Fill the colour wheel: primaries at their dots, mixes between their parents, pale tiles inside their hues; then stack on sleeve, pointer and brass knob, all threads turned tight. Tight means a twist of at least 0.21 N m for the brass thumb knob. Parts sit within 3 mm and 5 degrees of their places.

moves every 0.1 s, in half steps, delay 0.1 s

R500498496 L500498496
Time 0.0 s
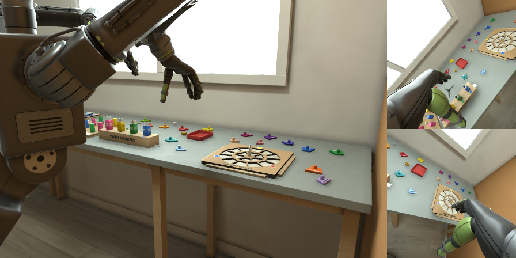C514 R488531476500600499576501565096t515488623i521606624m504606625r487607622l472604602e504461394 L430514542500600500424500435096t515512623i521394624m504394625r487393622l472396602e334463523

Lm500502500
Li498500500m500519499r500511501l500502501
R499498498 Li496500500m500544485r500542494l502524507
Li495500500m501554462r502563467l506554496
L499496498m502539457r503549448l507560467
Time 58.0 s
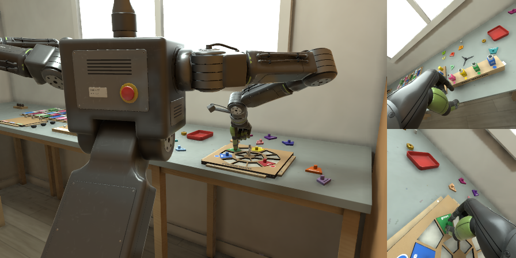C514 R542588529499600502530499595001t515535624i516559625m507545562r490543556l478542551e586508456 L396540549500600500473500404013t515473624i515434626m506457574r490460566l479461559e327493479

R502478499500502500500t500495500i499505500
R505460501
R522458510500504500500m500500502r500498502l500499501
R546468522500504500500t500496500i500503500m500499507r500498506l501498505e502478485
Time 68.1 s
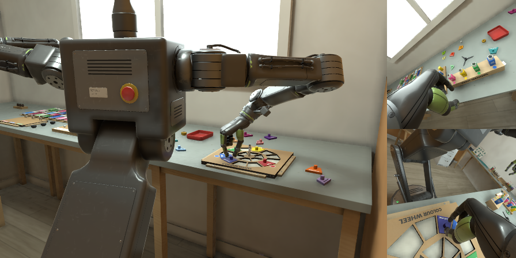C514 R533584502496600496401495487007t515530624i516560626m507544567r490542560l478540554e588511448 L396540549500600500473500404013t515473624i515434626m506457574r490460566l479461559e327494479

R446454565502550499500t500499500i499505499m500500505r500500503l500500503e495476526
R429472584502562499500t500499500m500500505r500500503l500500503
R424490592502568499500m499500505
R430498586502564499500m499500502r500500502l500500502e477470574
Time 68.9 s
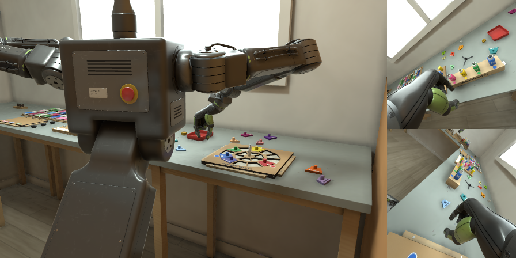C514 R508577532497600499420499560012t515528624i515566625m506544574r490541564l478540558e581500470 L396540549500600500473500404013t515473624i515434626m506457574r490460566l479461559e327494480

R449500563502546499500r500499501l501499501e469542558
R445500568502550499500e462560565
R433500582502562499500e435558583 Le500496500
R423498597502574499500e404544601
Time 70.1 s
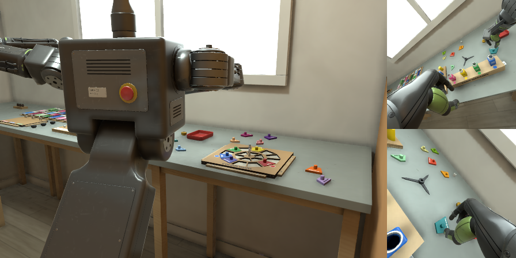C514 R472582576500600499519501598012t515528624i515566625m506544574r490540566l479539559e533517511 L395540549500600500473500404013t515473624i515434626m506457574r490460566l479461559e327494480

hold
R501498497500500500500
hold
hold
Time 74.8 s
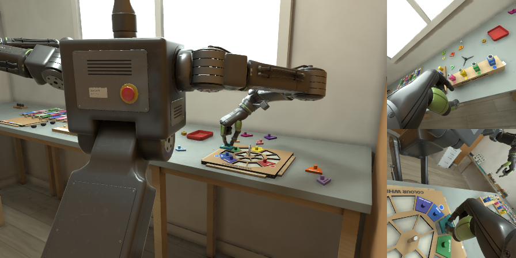C514 R534582522491600503403492476001t515535624i516557625m506545563r490543556l478542551e584520462 L396540549500600500473500404013t515473624i515434626m506457574r490460566l479461559e327494480

Rm500499503r500499503l501499502
Ri500496499m500500503l501499502
hold
hold
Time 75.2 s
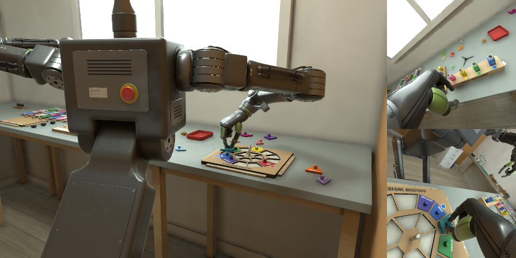C514 R534584522492600502403492475001t515535624i516558626m506544566r490542559l479540553e584520462 L396540549500600500473500404013t515473624i515434626m506457574r490460566l479461559e327494480

hold
hold
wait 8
R498506501501500502500
R498512501500500504500
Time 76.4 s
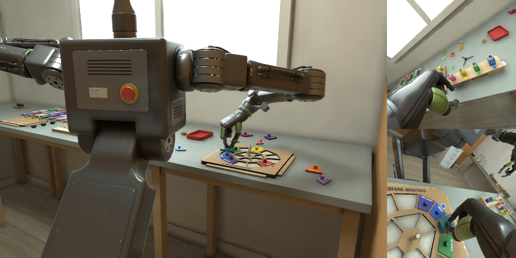C514 R534584522492600502403493475001t515535624i516558626m506544567r490542559l479540554e584520462 L396540549500600500473500404013t515473624i515434626m506457574r490460566l479461559e327494480

R500512500
R500508500
R502504496
R506502494
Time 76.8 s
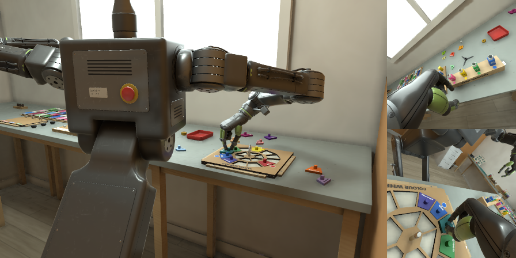C514 R534586522490599502404491475001t515535624i516558626m506544567r490542559l479540554e583522463 L396540549500600500473500404013t515473624i515434626m506457574r490460566l479461559e327494480

R502502496497500495500e500488507
R497502499494500490500e495488519
R497504502494500490500
R497504502496500493500
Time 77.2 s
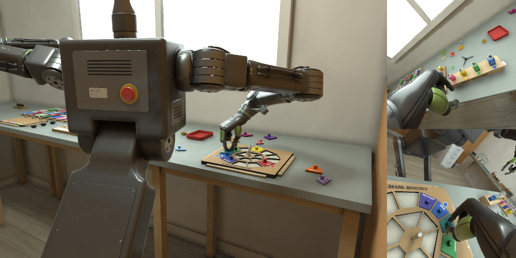C514 R534587522494600500403494476001t515535624i516558626m506544567r490542559l479540554e583520464 L396540549500600500473500404013t515473624i515434626m506457574r490460566l479461559e327494480

hold
hold
R501500497
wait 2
R501500497500498500500t500502499i501498499r500500501l500500501 L490498506500496500500
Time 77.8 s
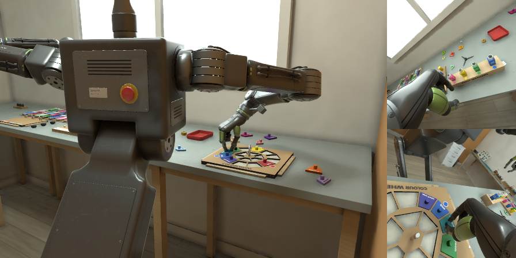C514 R534588522497600498403496476001t515535624i516558626m506544567r490542559l479540554e582520465 L396540549500600500473500404013t515473624i515434626m506457574r490460566l479461559e327494480

Rt501500500i500499500r500500499l500500501 L474500515500492500500
R499500498500498500500t500498500i499502500r500500499l500500499 L451506531500488500500
R501496497t500495500i499504500l500500499 L431514544500482500500
R502484499500502500500t500495500i499505500 L412530552500476500500
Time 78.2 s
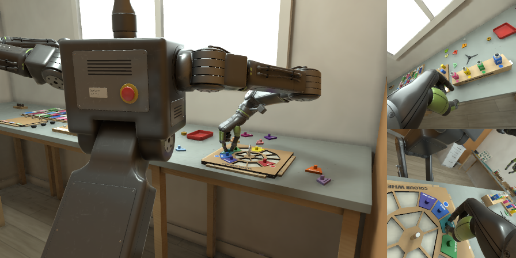C514 R534588522497600498403496475002t515534624i516559626m506544567r490542559l478540554e582520466 L390541553500600500478500403013t515473624i515434626m506457574r490460566l479461559e327492478

R502466499500508500500t500497500i499505500m500500501r500500502l500500501 L405544555502474499500
R506450499500520500500i500503500m500499503r500500503l501499502 L406552549503476501500
R512440497502536499500t500497500i500503499m500498504r500500504l501498503 L413554542501478502500
R521434497502552499500m500499504l501498503 L431552532501482502500
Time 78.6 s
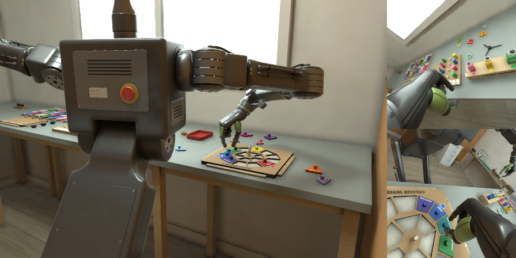C514 R535582522497600498402497481009t515530624i515564626m507544569r490542560l478540554e584518463 L370550564500600500495500400013t515473624i515434626m506457574r490460566l479461559e328490476

R527434498500566500500i500502500r500500502l500500502 L446546523501486502500
R530436499500572500500m500500502r500500502l500500502 L466534513502492499500
R528436497500572500500m500501502 L482526506502494499500
R527434498502574499500r500500502l500500502e510470431 L492514502
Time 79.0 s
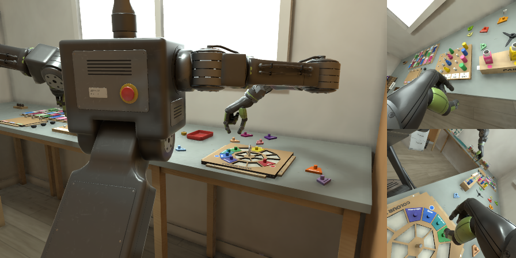C514 R540568522498600500404498527012t515527624i515567625m507543573r490541564l479539558e588513448 L357560570500600500506500400013t515473624i515434626m506457574r490460566l479461559e327492479

R527436498500574500500r500499501
R528434500500574500500r500499501 L500500500
R528436497500574500500 L502500499
R528436500500574500500
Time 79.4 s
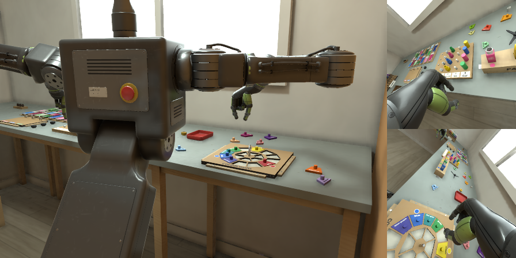C514 R546554522499600501432499573013t515527624i515567625m507544574r490541566l478538560e589508435 L356563571500600500507500400013t515473624i515434626m506457574r490460566l479461559e327492479

R528440500498574501500
R528454500498574501500
R525470499498570501500
R523484500500562500500
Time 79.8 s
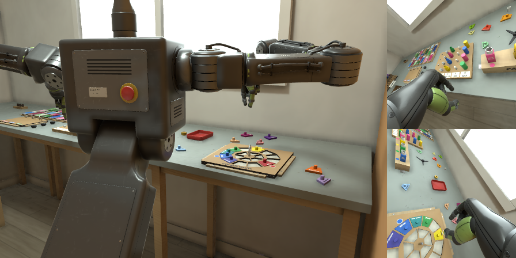C514 R552542522500600501480499598013t515527624i515567625m507544574r490540566l478539560e589506430 L356563571500600500507500400013t515473624i515434626m506457574r490460566l479461559e327493479

R519494500500552500500
R514498501498540501500
R510498501498526501500
R506500499500514500500
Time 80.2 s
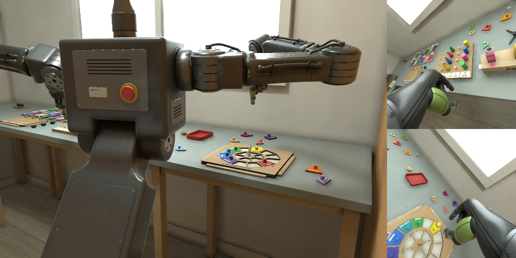C514 R556540522501600500520500598013t515527624i515567625m507544574r490540566l478539560e589505432 L356563571500600500507500400013t515473624i515434626m506457574r490460566l479461559e327493479

R503500498500506500500
hold
hold
R500498500500500500500
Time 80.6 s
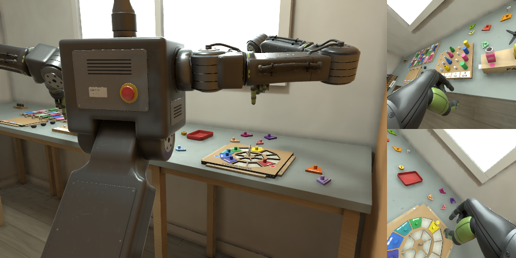C514 R557540522500600500526500596013t515527624i515567625m507544574r490540566l478539560e589505433 L356563571500600500507500400013t515473624i515434626m506457574r490460566l479461559e327493479

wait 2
B499504494
B498511484
B498520471
B497528461
